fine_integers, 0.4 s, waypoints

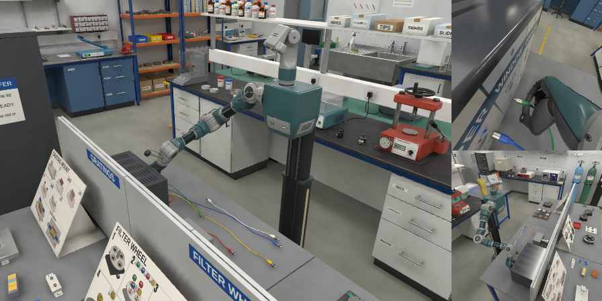R 516 -439 40, 35 17 -92, -3 -98 -19, 0, tips 18 35 106, 19 56 107, 7 45 63, -10 43 55, -22 42 50. Base. Camera 1210 961 946, -59 -69 -42, -77 64 1
51566,-43916,3965,-29095,1004,-5253,8,1820,3537,10565,1871,5593,10724,657,4499,6256,-1012,4335,5520,-2164,4227,5024,0,0,0

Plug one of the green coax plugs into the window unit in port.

52130,-43867,3965,-29114,1052,-5360,0,1924,4606,10003,2065,4593,10122,659,4477,6174,-1028,4355,5497,-2098,4060,5143,3,-4,2
